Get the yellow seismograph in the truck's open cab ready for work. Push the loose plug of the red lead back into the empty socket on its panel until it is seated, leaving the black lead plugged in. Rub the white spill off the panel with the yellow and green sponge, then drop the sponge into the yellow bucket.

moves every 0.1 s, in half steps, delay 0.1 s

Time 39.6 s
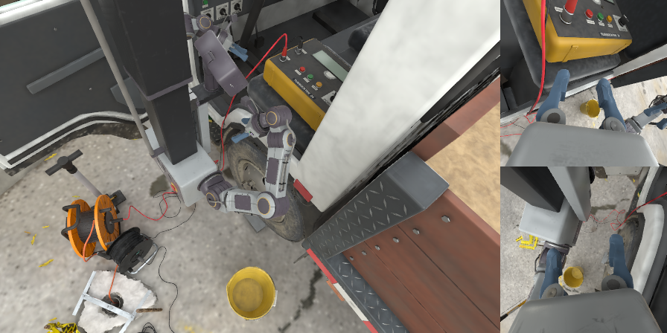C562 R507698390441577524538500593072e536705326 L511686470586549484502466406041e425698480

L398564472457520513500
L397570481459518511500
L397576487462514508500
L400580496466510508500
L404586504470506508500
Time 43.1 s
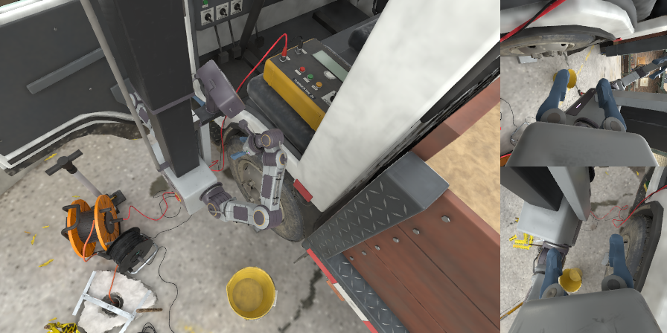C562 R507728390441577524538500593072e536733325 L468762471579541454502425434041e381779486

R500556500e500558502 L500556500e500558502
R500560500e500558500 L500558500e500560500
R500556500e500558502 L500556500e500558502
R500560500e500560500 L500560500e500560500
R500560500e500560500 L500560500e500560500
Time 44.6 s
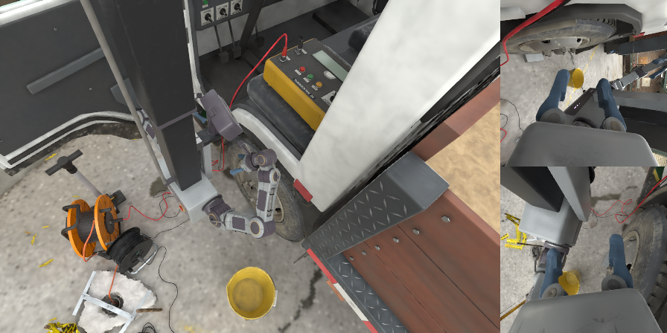C562 R507760390441577524538500593072e536767325 L467794471579542454502425434041e382813487

hold
hold
hold
hold
L497526516500492504460
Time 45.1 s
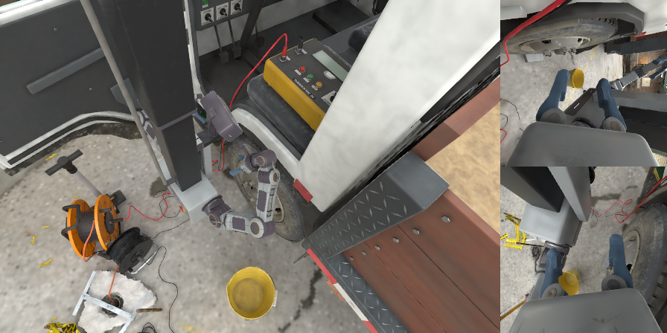C562 R507761390441577524538500593072e536768326 L468795471579541454502425434041e382814487

L494552534503486510500
L492584557505478516500
L488606569507474520500
L483618577510470523500
L479624578512468525500
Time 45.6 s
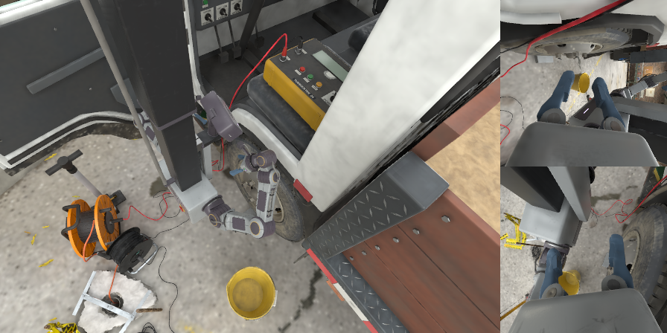C562 R507761390441577524538500593072e536768326 L467807479580548464514426434023e380817485

L475622576514466527500
L471618572514468527500
L466612568514468527500e474500470
L464606566514468527500e476496471
L462602563514468527500e478496471
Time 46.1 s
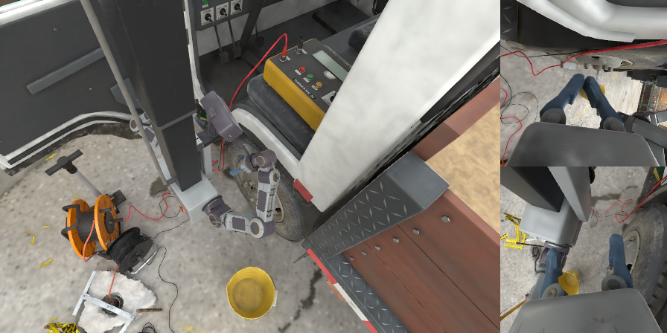C562 R507761390441577524538500593072e536768326 L462829493576563484539436434000e376820479

L462598561516470527500e485498479
L462594559516470529500e489496485
L462592559518472529500e491494489
L462590559520472529500
L462590561520472529500
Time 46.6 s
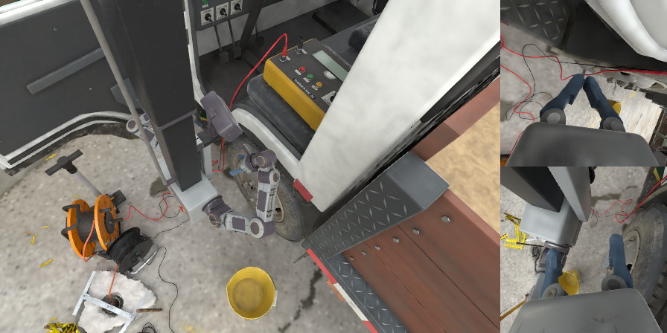C562 R507761390441577524538500593072e536768326 L455847505565576504561451438000e372819475

L462590563522472529500
L462590565524472529500
L462592569528474526500
L462592571531476522500
L461594573533478520500
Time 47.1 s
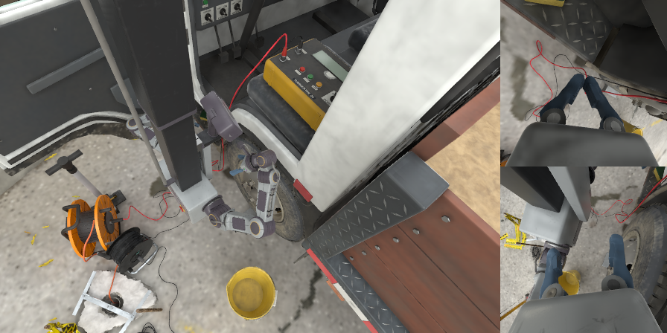C562 R507761390441577524538500593072e536769326 L448865517548584526578472444000e372818475

L459592575537482516500
L457588577539484512500
L455582577543488509500
L453574579542492505500
L455564579540496501500e500520494
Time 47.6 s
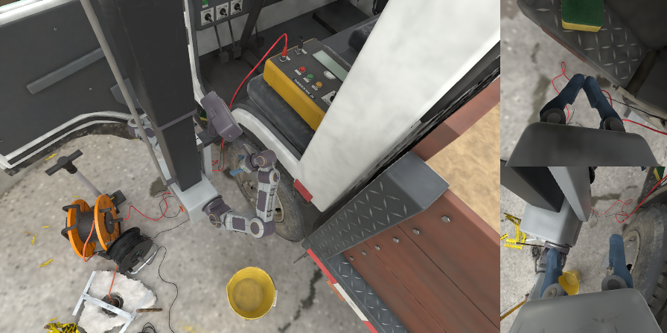C562 R507761390441577524538500593072e536769326 L441882531538578549585491449000e372819475

L471554576530498500500e511518511
L489542573520500499500
L502532568512500499500
L508524564
L508520560
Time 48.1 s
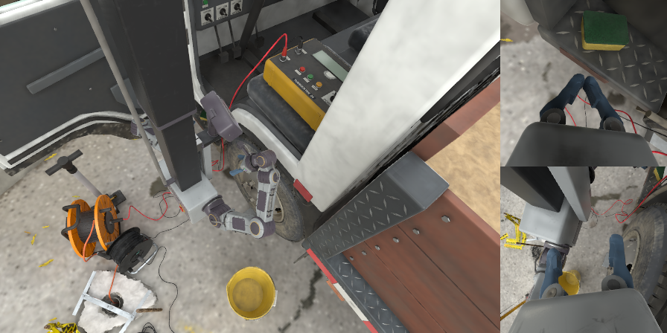C562 R507761390441577524538500593072e536768326 L437892545537570561586500448000e375822478

L506518556
L503516552
L503516548500498500500
L502510534
L501506520
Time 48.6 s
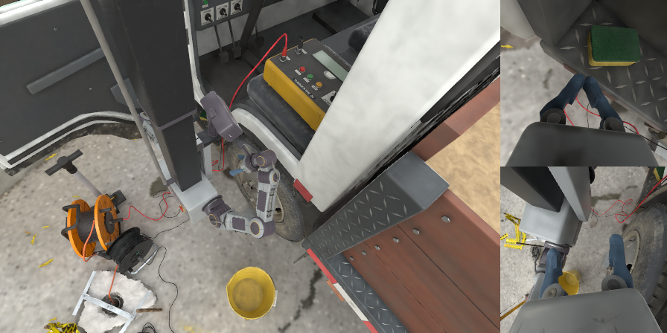C562 R507761390441577524538500593072e536768326 L438896555537569562586500449000e382820486

L501502508500500500500
hold
hold
hold
L503506518502500504500
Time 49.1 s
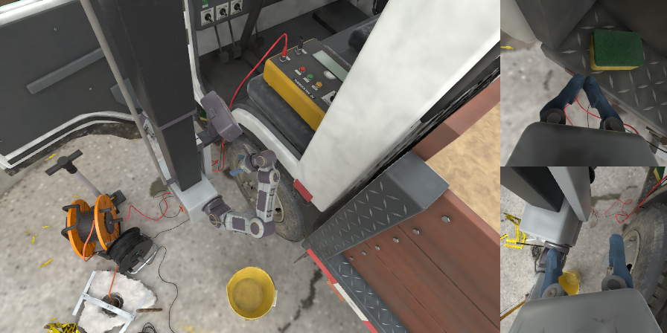C562 R507761390441577524538500593072e536768326 L438896557537569562586500449000e385819489

L506514534505500510500
L509518548507500516500
L513520553509500517500
L515518551509500515500
L517516541509500513500
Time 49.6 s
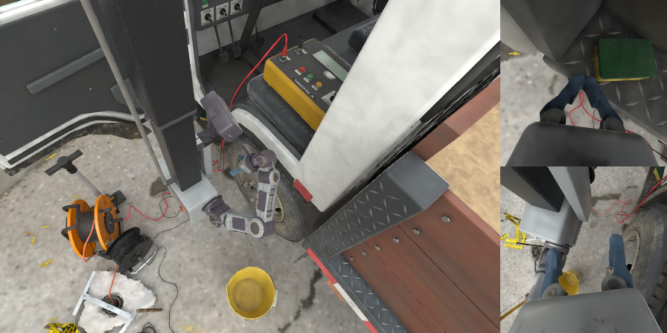C562 R507761390441577524538500593072e536768326 L439899564532569564586508449000e393816495

L518512523
L518506503502502504500
L521504485500502500500
L524502472498502496500
L528500464495504492500
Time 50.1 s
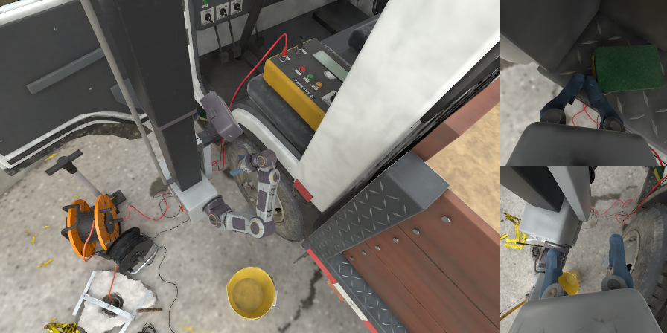C562 R507761390441577524538500593072e536768326 L443900566530569566585513449000e402815499

L533500458493504490500
L537500456493506488500
L539500457493506488500
L541500459493506488500
L546500463493506488500
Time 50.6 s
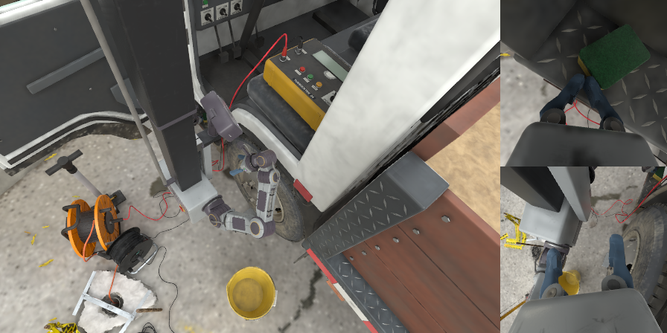C562 R507761390441577524538500593072e536768326 L449901559536569563584506446000e400815498

L550500465494506492500
L552500469496508494500
L552500473498508498500
L549500477498508498500
L531494484498510502500
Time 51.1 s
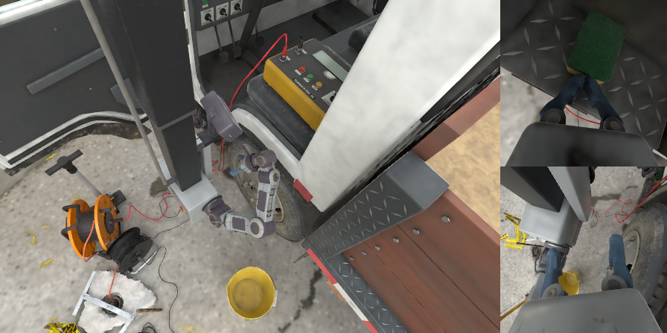C562 R507761390441577524538500593072e536768326 L459901552542569559582500442000e402815499

L511490491496514502540
L494484496494516504540
L484482499492518505540
L482482499492518506540
L484484499494518506540
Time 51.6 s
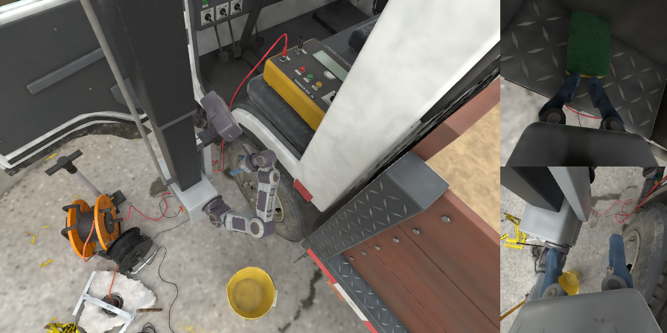C562 R507761390441577524538500593072e536768326 L460898551545572553576500435016e401814499

L488488499496514504540
L492492499498508502540
L496496500498504500534
hold
hold
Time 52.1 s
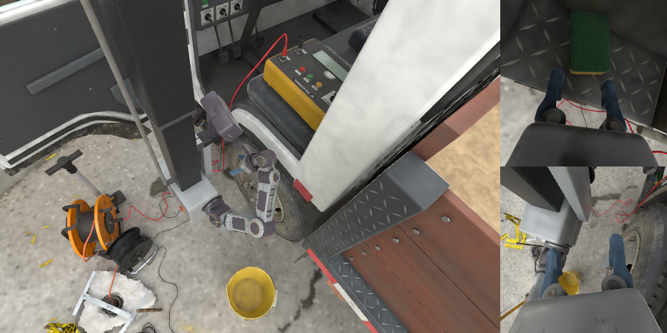C562 R507761390441577524538500593072e536768326 L458896551547574548571500429060e397814497

hold
L504502502502494498500
L510506503504488498500
L514508505506484496500
L516508507508484495500
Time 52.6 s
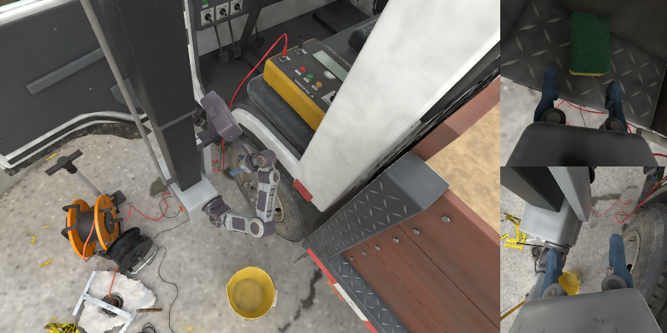C562 R507761390441577524538500593072e536768326 L459897551546573550573500432072e398814497

L516508507508484494500
L516508507508484494500
L517508511506484494500
L521508515506484496500
L526508524506486496500
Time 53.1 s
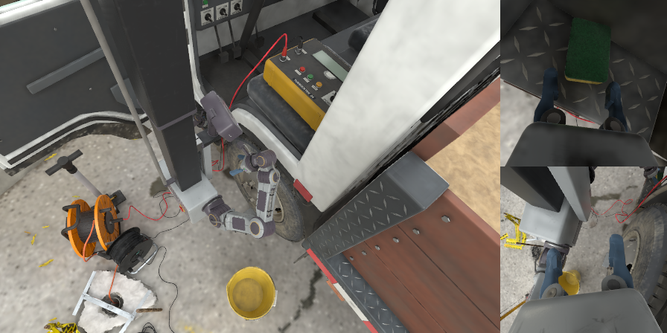C562 R507761390441577524538500593072e536768326 L462898553543569558580500440072e403814500

L530508532506488496500
L532508536
L531506540
L529506540
L527504538
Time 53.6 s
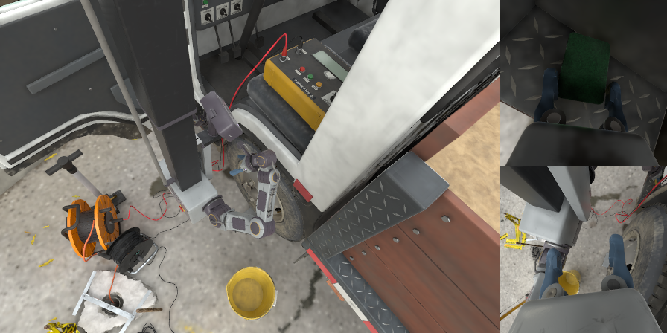C562 R507761390441577524538500593072e536768326 L467900559541567562583500445072e413815502

L520504527
hold
hold
L502500502500498500460
L500500502500500500460
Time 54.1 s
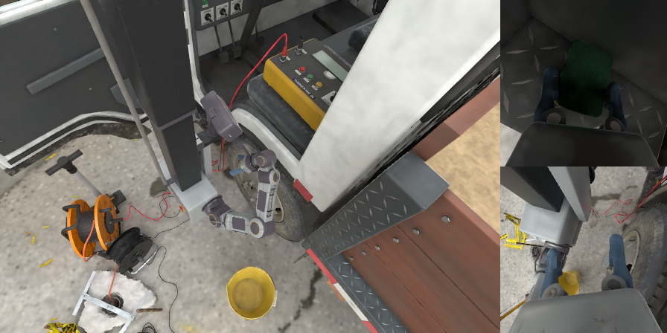C562 R507761390441577524538500593072e536768326 L470900563541567562584500445072e419816503

L500500502500500500460
L500500502500500500490
L500502502500500500490
L500502500500500500490
L502502500500500500490
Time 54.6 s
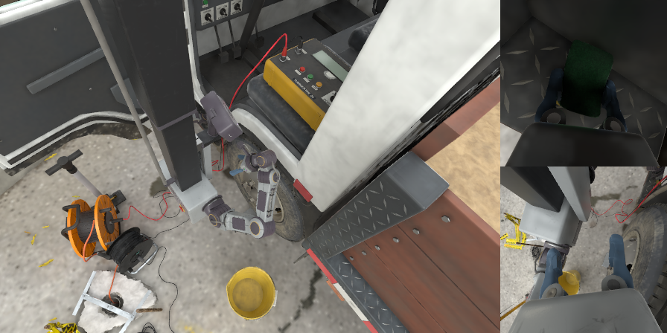C562 R507761390441577524538500593072e536768326 L470900563541567562584500445055e419816503

L500500500500500500490
L500502500500500500490
L500502500500500500490
L500502500500500500490
L500502500500500500490
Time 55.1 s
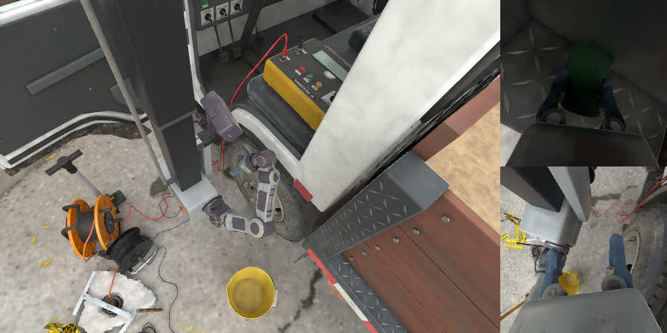C562 R507761390441577524538500593072e536768326 L470900563541567562584500445041e419816503

L500502500500500500490
R500500500 L500502500500500500490
L500502500500500500490
L500502500500500500490
L500502500500500500490
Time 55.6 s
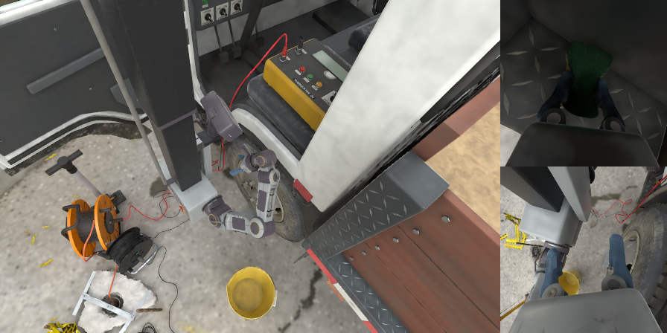C562 R507761390441577524538500593072e536768326 L470900564541567562584500445027e419816503

hold
L500504498500500502492
hold
hold
hold
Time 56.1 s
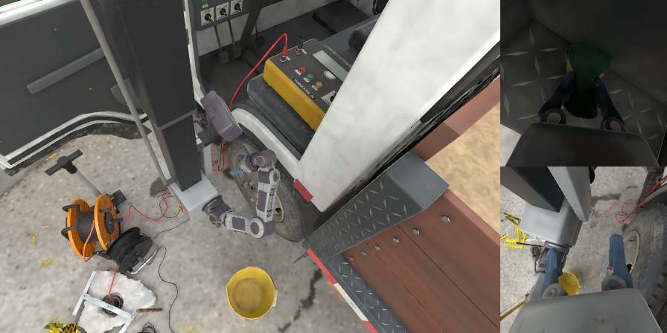C562 R507761390441577524538500593072e536768326 L470900564541567563584500445020e419816503

hold
L498504498498500500507
hold
hold
hold
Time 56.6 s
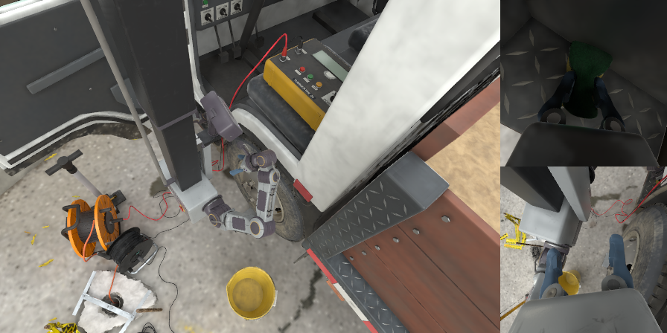C562 R507761390441577524538500593072e536768326 L470900564541567562584500445022e419816503

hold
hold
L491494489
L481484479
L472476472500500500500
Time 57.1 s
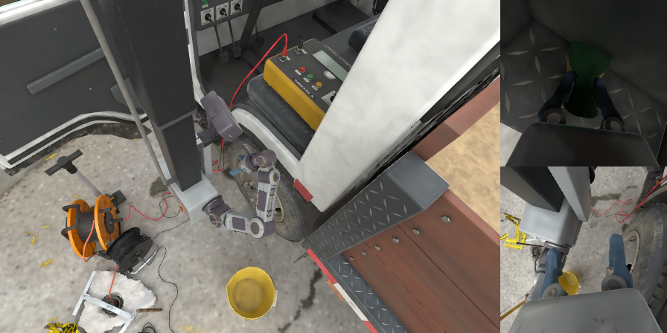C562 R507761390441577524538500593072e536768326 L470900563541567562584500445022e418816503

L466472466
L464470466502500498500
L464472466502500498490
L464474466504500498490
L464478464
